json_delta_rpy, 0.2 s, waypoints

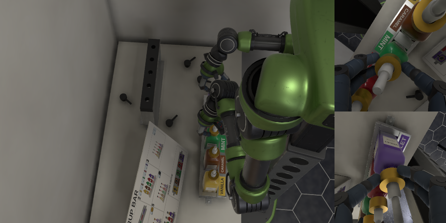R 220 -121 187, -24 16 -96, -80 -59 10, 27, tips 0 -22 144, 12 19 145, -12 26 146. L 182 54 187, -22 1 -97, 71 68 -16, 34, tips 0 25 145, 12 -25 147, -12 -26 147. Base. Camera 176 617 1548, 13 -39 -91, -96 -29 -1

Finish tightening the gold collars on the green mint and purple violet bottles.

{"right": {"position": {"x": -0.2, "y": 0.8, "z": -1.2}, "rotation": {"roll": -0.2, "pitch": 0.5, "yaw": 2.0}, "grip": 0.10, "thumb": {"thumb_x": 0.0, "thumb_y": 10.0, "thumb_z": -3.0}, "index": {"index_x": 0.0, "index_y": -2.0, "index_z": 0.0}, "middle": {"middle_x": 0.0, "middle_y": -16.0, "middle_z": -5.0}}, "left": {"position": {"x": 0.1, "y": 0.4, "z": -0.3}, "rotation": {"roll": 0.1, "pitch": 0.0, "yaw": -0.5}, "grip": 0.13, "thumb": {"thumb_x": 0.0, "thumb_y": -11.0, "thumb_z": -4.0}, "index": {"index_x": 0.0, "index_y": 10.0, "index_z": -3.0}, "middle": {"middle_x": 0.0, "middle_y": 9.0, "middle_z": -3.0}}, "base": {"forward": 0.0, "left": -0.2, "turn_left": 0.0}}
